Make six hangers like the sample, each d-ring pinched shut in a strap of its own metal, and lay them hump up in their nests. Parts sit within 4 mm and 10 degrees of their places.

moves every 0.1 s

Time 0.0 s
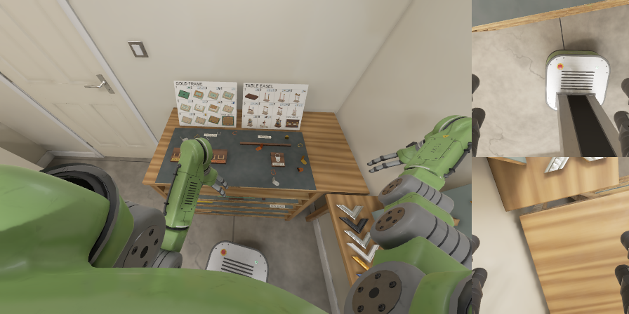C556 R669649330500600500403500525126t518426647i518574647m482574647r482426647e611595279 L473656314500600500597500475126t518574647i518426647m482426647r482574647e454614242

R498499499 L499500499
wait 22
Re500497501
Re500497501
hold
Re499479499
Re499472499
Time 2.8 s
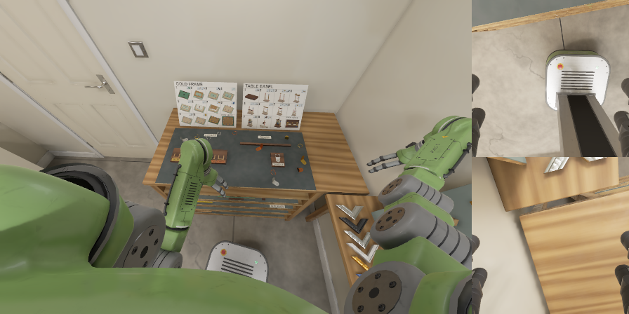C556 R669649330500600500403500525126t518426647i518574647m482574647r482426647e611595279 L473657314500600500597500475126t518574647i518426647m482426647r482574647e454615242

R499498499e499465499
R497498499t500503500i500498500m500498500r500502500e498460499 L498498499t500497500i500503500m500503500r500497500
R491498498500499500500t500508500i500492500m500492500r500508500e495509499 L498492499t500492500i500509500m500509500r500491500
R481498496500498500500t500512500i500488500m500488500r500512500 L499485501t500488500i500512500m500512500r500488500
R471499494500496500500t500510500i500489500m500489500r500511500 L502481511t500489500i500511500m500511500r500489500
R463498494500495500500t500508499i500490499m500490499r500511499 L505481522t500492500i500511500m500511500r500489500
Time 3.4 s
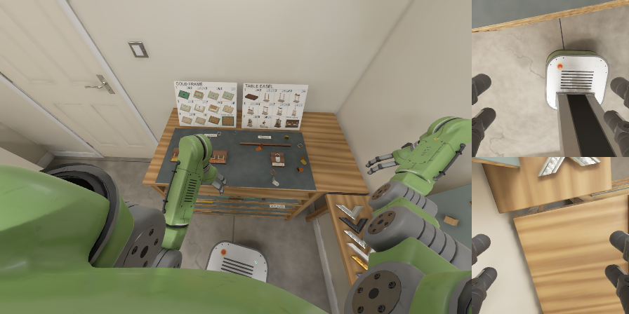C556 R662649329500600500402500522108t518438647i518562647m482562647r482438647e607603278 L473652316500600500597500475108t518562647i518438647m482438647r482562647e454611244

R454499493500493500500t500506500i500489500m500489500r500511500 L507488531t500494500i500511500m500511500r500489500
R447500493500492500500t500505500i500489500m500489500r500511500 L508495534t500495500i500511500m500511500r500489500
R442500491500492500500t500506500i500488500m500488500r500512499 L506499531t500494500i500511500m500511500r500489500
R439498490499492501500t500507500i500489496m500489496r500511496e454482475 L505499524t500493499i500511495m500511495r500489495e507506527
R439497488498492503500t500508500i500489491m500489491r500512490e459485478 L502501512t500492500i500511491m500511491r500489491
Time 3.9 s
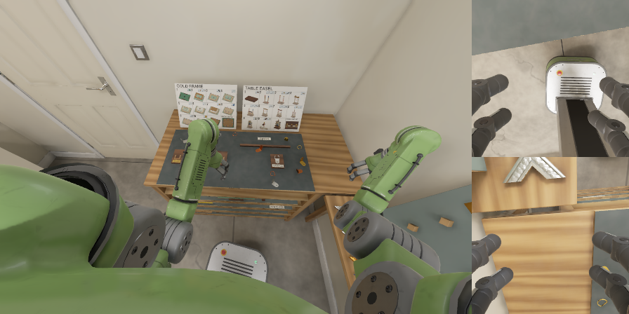C556 R639654326504600504401503510081t518448647i518545646m482545646r482456645e590623270 L477653331500600499597500475081t518552647i518455646m482455646r482545646e459615260

R437495486496491504500t500508499i500487485m500487485r500513485e461481479 Lt500492499i500512485m500512485r500488485
R428492483495490504500t500509496i500489488m500489488r500511488e454476474 L500499499t500491495i500512488m500512488r500488488
R413493481495488504500t500509492i500490492m500490492r500509493e445478467 Lt500491492i500510493m500510493r500490493
R402492480496486504500t500509489i500497497m500497497r500503498e438478462 Lt500491489i500503498m500503498r500497498
R402490478494487505500t500512488i500497499m500497499r500503500e441472462 Lt500488488i500503499m500503499r500497499
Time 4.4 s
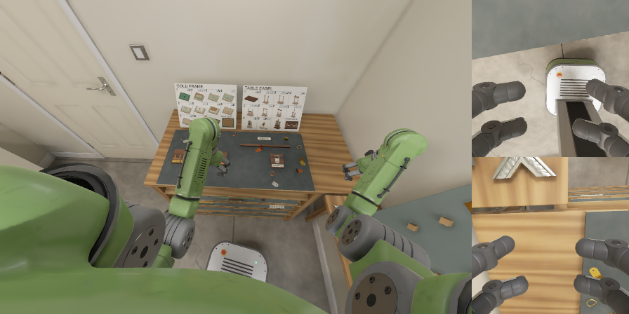C556 R633656326505600506400505507050t518463639i518528631m482528631r482472631e585627269 L477652332500600500597500475050t518537639i518472631m482472631r482528631e458616262

R411486478t500510492i500498500m500498500r500502500e448464466 Lt500490492
Rt500507497i500499500m500499500r500501500e448465466 Lt500494498
R412489478493488506500t500499503i500492497m500492497r500508497e447465465 Lt500501504i500509497m500509497r500491497
Rt500494503i500499500m500499500r500501500e447465465 Lt500506503i500501500m500501500r500499500
R411488477t500501499e447465465 Lt500500498
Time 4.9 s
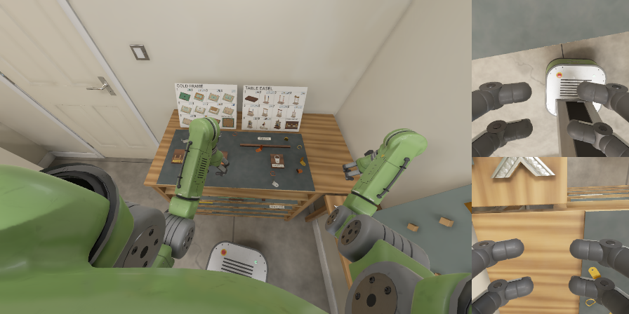C556 R633656326505600506400505507038t518469634i518523629m482523629r482477629e586627269 L477652332500600500597500475037t518531634i518477629m482477629r482523629e459616262

Rt500503497e447465465
Re447465465
R498498499500500500500t500502498r500499500 Lt500497499
R499499499t500507497i500492497m500492497r500508497 Lt500493498i500507498m500507498r500493498
R499499499t500513494i500483492m500483492r500517492 Lt500487495i500517493m500517493r500483493
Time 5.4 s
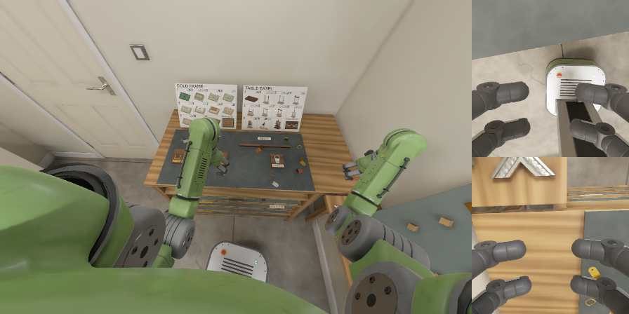C556 R633656326505600506400505507034t518474630i518524630m482524630r482476630e586627269 L477652332500600500597500475035t518526631i518475630m482475630r482525630e459616262

Rt500517492i500476487m500476487r500524487 Lt500483492i500524487m500524487r500476487
Rt500512495i500483491m500483491r500517491 Li500518490m500518490r500482490
Rt500490505i500514507m500514507r500486507 Lt500509505i500486507m500486507r500514507
Rt500485507i500521509m500519509r500481509 Lt500515507i500478511m500481509r500519509
Ri500520509m500518508
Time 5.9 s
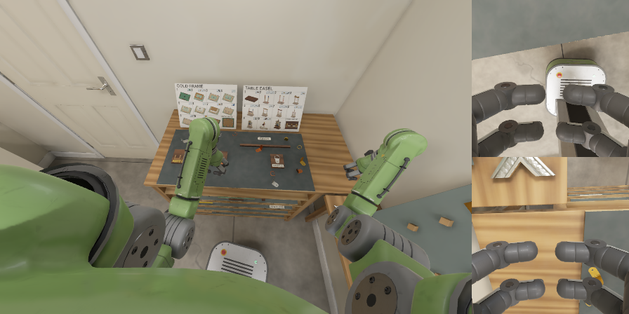C556 R633656326505600506400505507022t518479629i518517627m482517628r482483628e586627269 L477652332500600500597500475022t518521629i518483628m482482629r482518629e459616262

Rt500495502i500509503 Li500491502
Rt500498502 Lt500502501
Rt500499501
Rt500500499 Lt500500499
Lt500499499
R496499502
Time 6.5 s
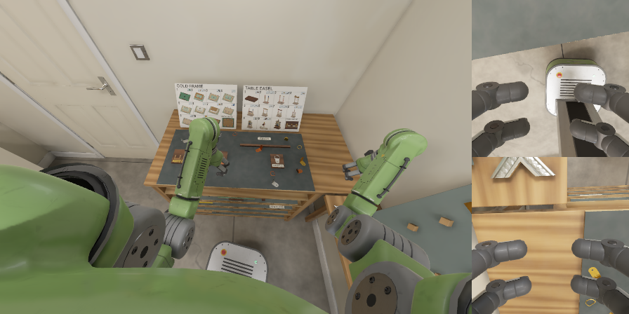C556 R633656326505600506400505507036t518474630i518526630m482526631r482475630e586627269 L477652332500600500597500475036t518526630i518474631m482474630r482526630e459616262

R491500508500498501500
R482501517500497503500
R474501526500495504500
R464501534500494505500
R454500539500493506500
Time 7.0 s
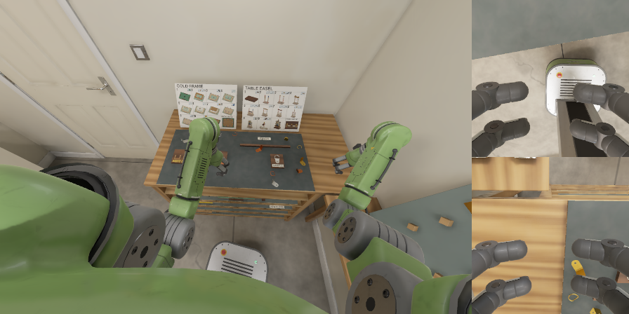C556 R623657337499600506400499500036t518474630i518526630m482526631r482475630e584624275 L477652332500600500597500475036t518526630i518474631m482474630r482526630e459616262

R444499540500492507500
R436498538500491508500
R429495535499491508500e478485522
R425493530498492509500e476481520
R424491523498492509500e474479516
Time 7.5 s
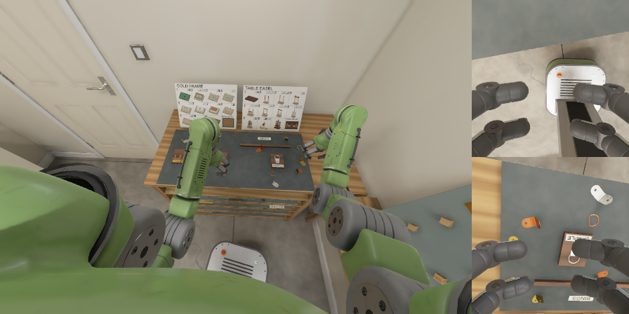C556 R590656356485599502402486486036t518474630i518526630m482526631r482475630e574618286 L477652332500600500597500475036t518526630i518474631m482474630r482526630e459616261

R426491515497492508500e474477511
R431490508497493507500e474474506
R439491502498494506500e477472500
R449491497498495506500e480470496
R461491493498496504500e485468493
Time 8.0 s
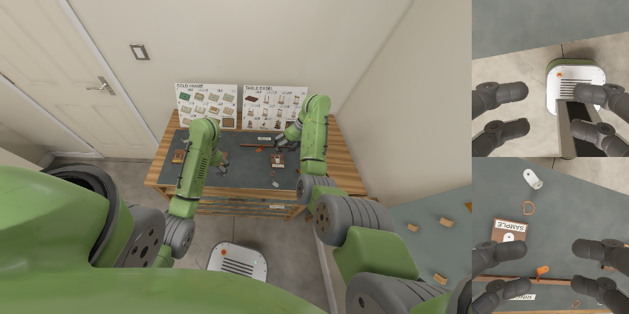C556 R557653362474596494407473476036t518474630i518526630m482526631r482475630e562614292 L477652332500600500597500475036t518526630i518474631m482474630r482526630e460616261

R475491491499498502500e489468490
R488493490e494469488
Re497469488
Re498468488
Re498468488
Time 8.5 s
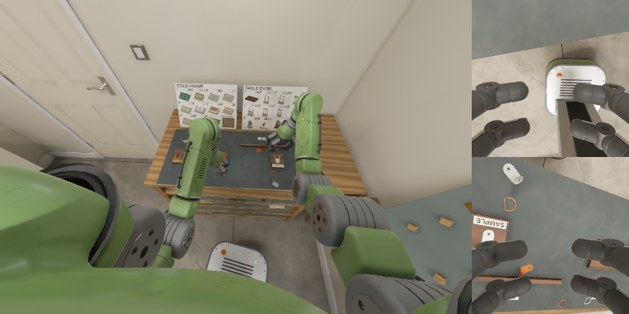C556 R550652362471595493408470474036t518474630i518526630m482526631r482475630e560614293 L477652332500600500597500475036t518526630i518474631m482474630r482526630e459616261

R499494490499499499500e498468488
Re498491494
Re498491494
R500499498500500500500
R501499500500500499500
R502500502500500498500
R503502505501500496500
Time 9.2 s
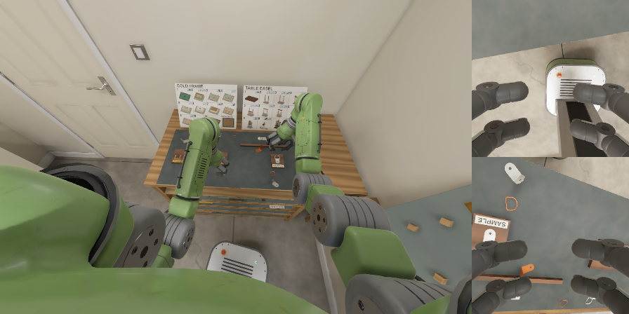C556 R550652363472596493408471475036t518474630i518526630m482526631r482475630e560614293 L477652332500600500597500475036t518526630i518474631m482474630r482526630e459616261

R504503507501500494500
R504502509502499493500
R504500511503499493500
R504500512504500492500
R504498512504501491500
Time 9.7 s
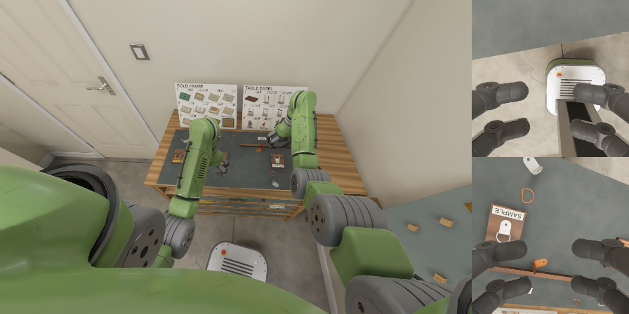C556 R553654369484599496405483473036t518474630i518526630m482526631r482475630e558611296 L477652332500600500597500475036t518526630i518474631m482474630r482526630e459616261

R503496512505500492500e493488503
R502495511506500493500e494485500
R501493510506500493500e494484497
R500494507506501494500e494482495
R500493505506501495500e495479492
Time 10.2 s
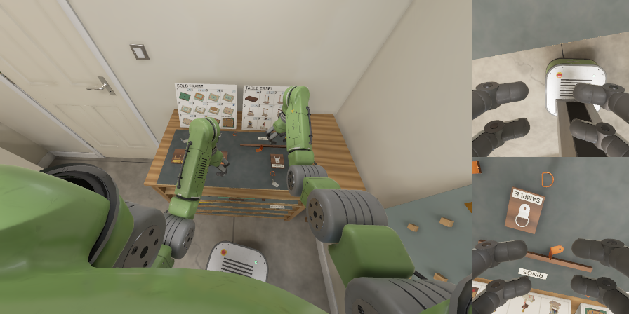C556 R554651375496600504404497473036t518474630i518526630m482526631r482475630e555608298 L477652332500600500597500475036t518526630i518474631m482474630r482526630e459616261

R500494503506500497500e497478490
R500495501505500498500e498476490
R500497499e499475489
Re499474490
Re499474490
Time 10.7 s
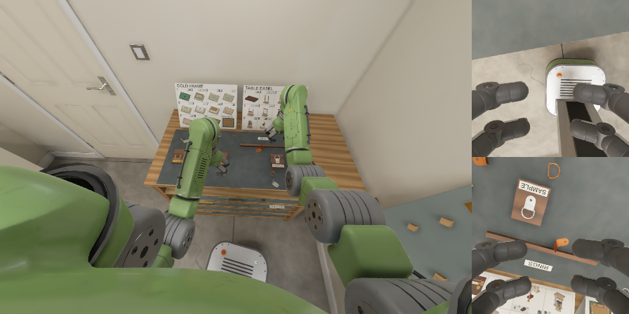C556 R554650377500600508404502473036t518474630i518526630m482526631r482475630e554608298 L477652332500600500597500475036t518526630i518474631m482474630r482526630e459616261

Re500475489
Re500475489
R500497497 L500497499
hold
R500498497
hold
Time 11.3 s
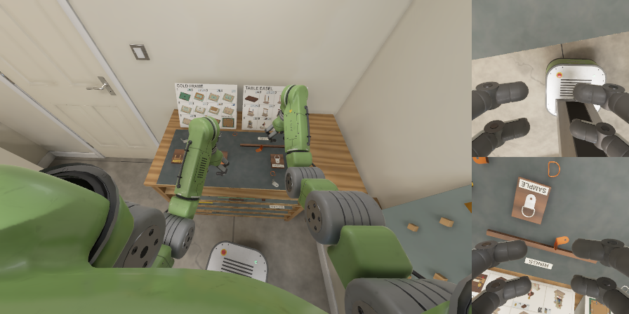C556 R554649377500599510404502473036t518474630i518526630m482526631r482475630e553609297 L477652332500600500597500475036t518526630i518474631m482474630r482526630e459615262

hold
hold
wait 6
R503505496502500499500e501513497 L500502498
R506509492504500499500e502522490
R508513487507500499500e503530481
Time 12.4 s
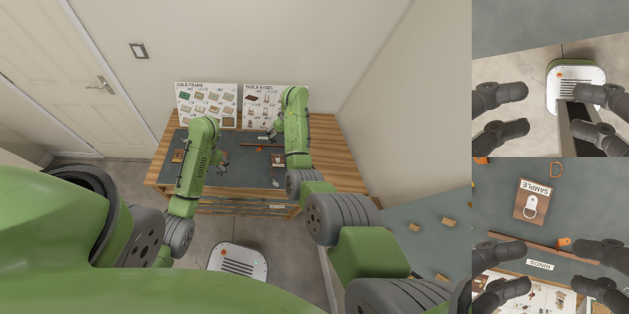C556 R555649376500599512404504473036t518474630i518526630m482526631r482475630e554612295 L477650332500600500597500475036t518526630i518474631m482474630r482526630e460614261

R510511485510500500500e504531473 L501497499
R511517478511500499500e504537465
R513517474512500499500e504537460
R512517470511500499500e503535456
R512516466510500498500e502532453
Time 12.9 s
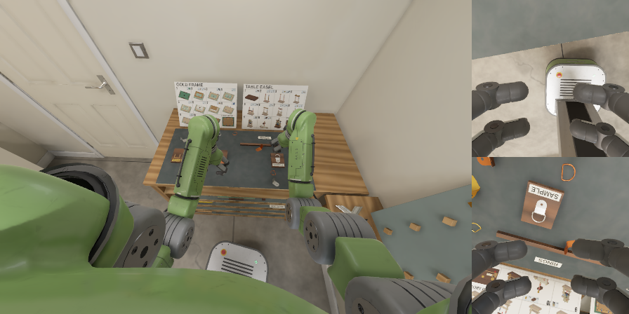C556 R561657366502595531404510475036t518474630i518526630m482526631r482475630e556630276 L477650332500600500597500475036t518526630i518474631m482474630r482526630e459614262

R511515461508500498500e501529451
R510514457506500498500e500525450
R509512452504501499500e499521450
R507511448502501499500e498517449
R506509446500500498500e496513450
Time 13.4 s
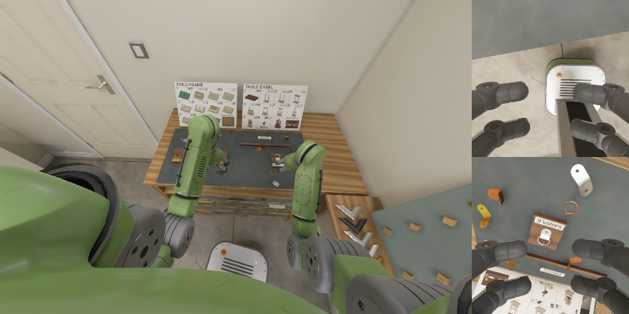C556 R566663344505591541404515477036t518474630i518526630m482526631r482475630e555643250 L477650332500600500597500475036t518526630i518474631m482474630r482526630e459614262

R505507445e495510451
R503504446499500499500e495507452
R501501449499501499500e494504454
R501499453
R500498456499500499500
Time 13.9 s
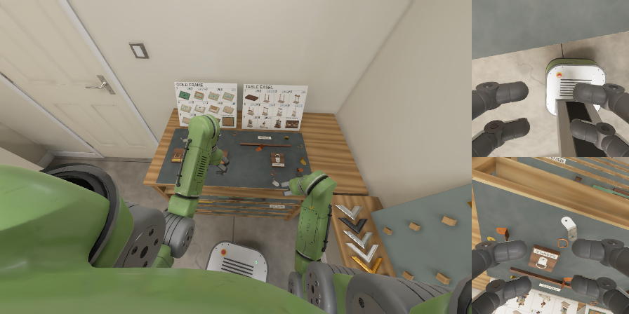C556 R567665318507591541404518477036t518474630i518526630m482526631r482475630e552646226 L478650332500600500597500475036t518526630i518474631m482474630r482526630e460614262

R499497460499500499500e493496464
R499497463e494494466
R499497468499500499500e494491469
R498497473
R498497478
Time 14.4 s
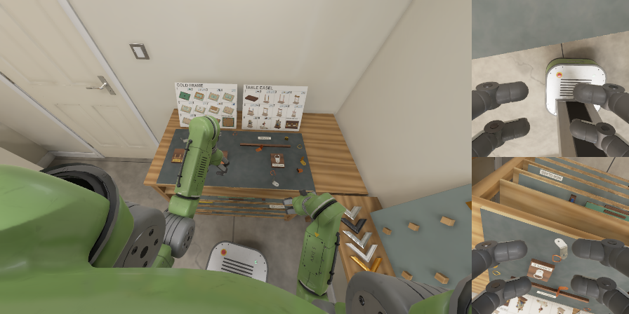C556 R567664300508591540405519477036t518474630i518526630m482526631r482475630e549644209 L478651333500600500597500475036t518526630i518474631m482474630r482526630e460615263

R499498481
R499498486
R499498490500500499500
hold
hold
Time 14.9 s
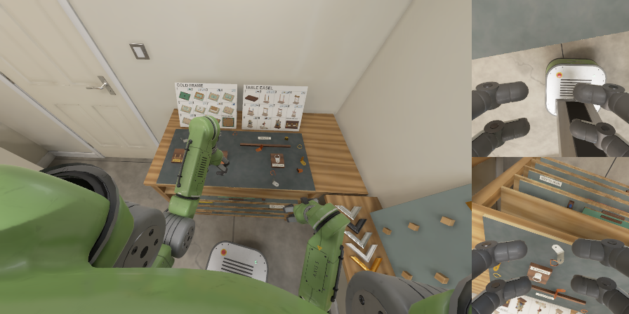C556 R567663294509591540405519477036t518474630i518526630m482526631r482475630e547641202 L478651333500600500597500475036t518526630i518474631m482474630r482526630e460615263

hold
B503499502
B512496508
L500500500 B524492516
B537488525
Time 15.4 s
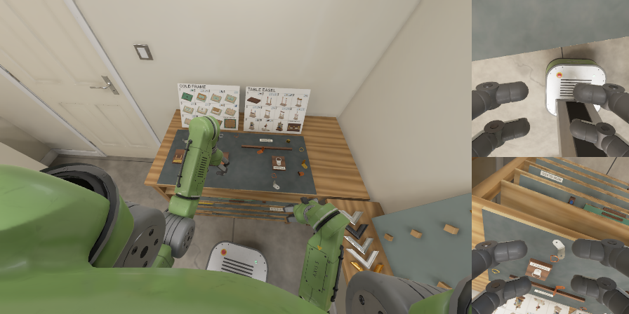C556 R567663295509591541405520477036t518474630i518526630m482526631r482475630e548641202 L478651334500600501597500475036t518526630i518474631m482474630r482526630e461615264

B546485531
B553483535
B555482537
B554483537
B548485533
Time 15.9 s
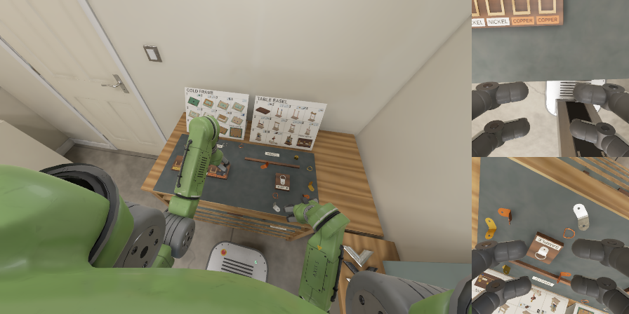C556 R566664293509591540405519477036t518474630i518526630m482526631r482475630e544641197 L477651332500600500597500475036t518526630i518474631m482474630r482526630e457615259

B540487527
B528490520
B516495511
hold
hold
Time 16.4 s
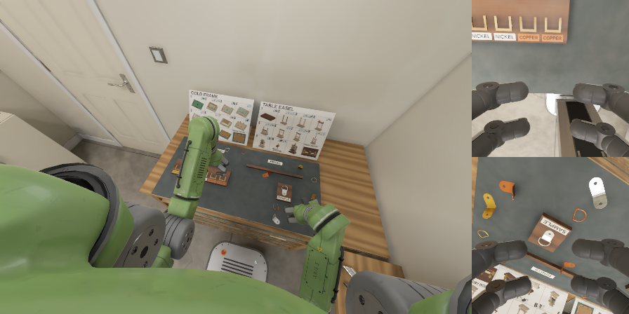C556 R566664293509591540405519477036t518474630i518526630m482526631r482475630e546641200 L477651331500600500597500475036t518526630i518474631m482474630r482526630e458615261

hold
hold
hold
hold
hold
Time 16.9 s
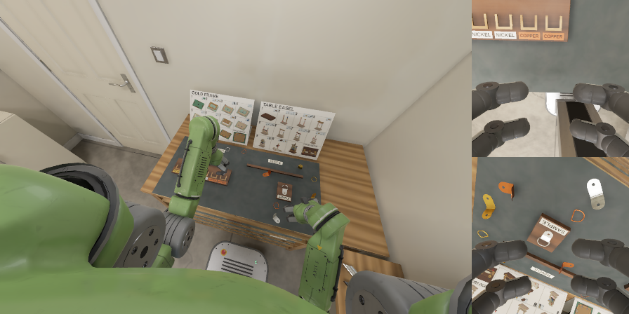C556 R567664294509591540405519477036t518474630i518526630m482526631r482475630e547641201 L477651332500600500597500475036t518526630i518474631m482474630r482526630e459615262

hold
hold
hold
hold
Re500497498
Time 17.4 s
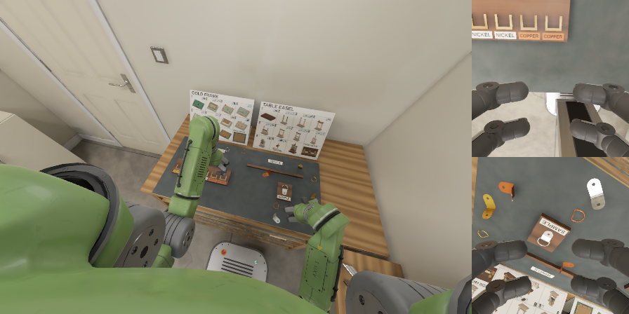C556 R567663294509591540405520477036t518474630i518526630m482526631r482475630e547641202 L478651333500600500597500475036t518526630i518474631m482474630r482526630e460615263

hold
hold
hold
hold
Re498473489
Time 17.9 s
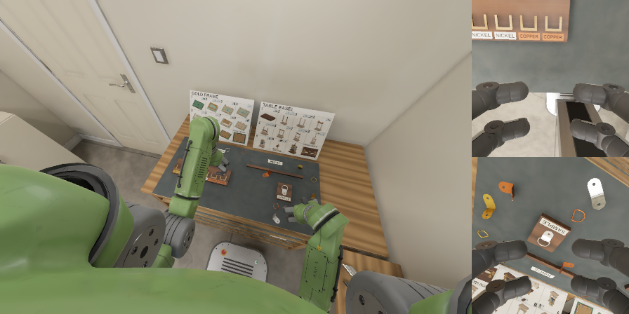C556 R567664294509591540405520477036t518474630i518526630m482526631r482475630e547641201 L477652333500600500597500475036t518526630i518474631m482474630r482526630e460615263

hold
hold
hold
hold
hold
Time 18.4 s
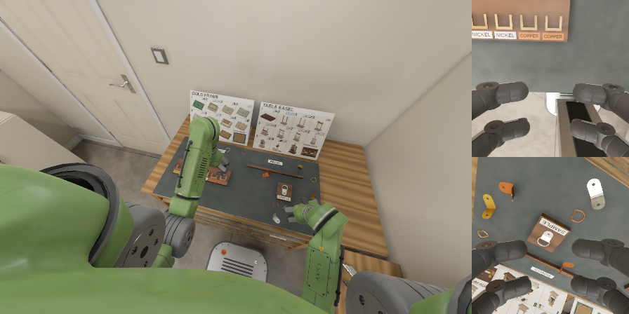C556 R567664294509591540405519477036t518474630i518526630m482526631r482475630e547635199 L478652333500600500597500475036t518526630i518474631m482474630r482526630e460616263

hold
hold
hold
R498497507 L500498499
R495495516
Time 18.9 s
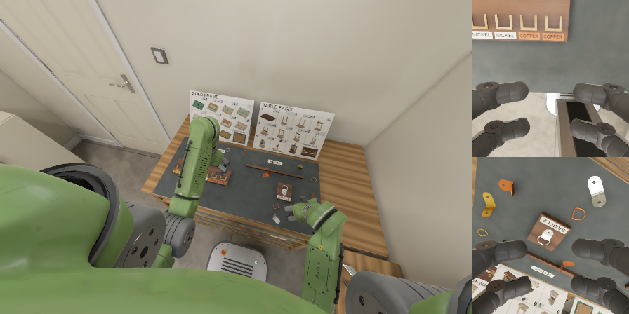C556 R566664296509591540405520477036t518474630i518526630m482526631r482475630e547635200 L478652333500600500597500475036t518526630i518474631m482474630r482526630e460616263

R493493526
R491492534
R488491544498500501500
R486490551496499503500
R486488556491499507500
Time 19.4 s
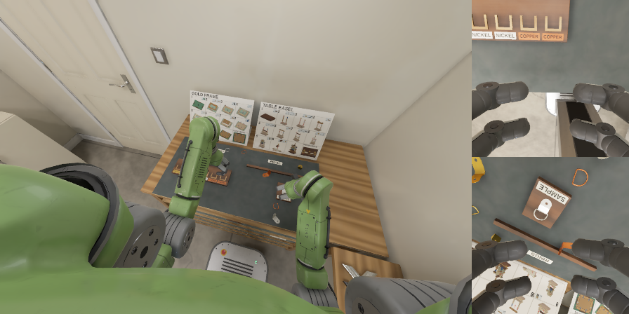C556 R560660317506593536404516475036t518474630i518526630m482526631r482475630e552638223 L478652333500600500597500475036t518526630i518474631m482474630r482526630e460615263

R486488558486498511500
R487486558483498514500
R487487557483498514500
R488487553484498513500e509458574
R489489548486499512500e508455564
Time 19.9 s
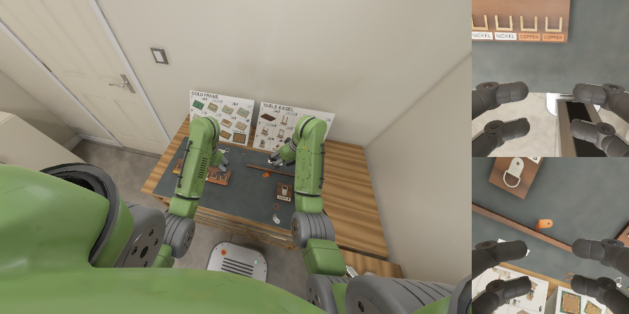C556 R553654345484598507405486472036t518474630i518526630m482526631r482475630e556623265 L478652332500600500597500475036t518526630i518474631m482474630r482526630e459616262

R490491540488499510500e507460555
R492493533491499508500e506469547
R494495524493499506500
R496497516495500505500
R498498508
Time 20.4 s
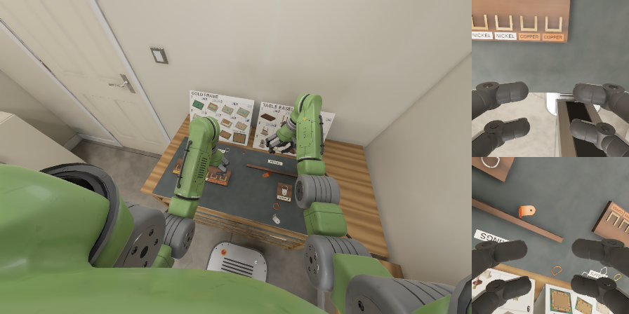C556 R549651359472596492408471474036t518474630i518526630m482526631r482475630e559607288 L478652332500600500597500475036t518526630i518474631m482474630r482526630e459615261

R500499502500500501500
R500500498
hold
R500500498
hold
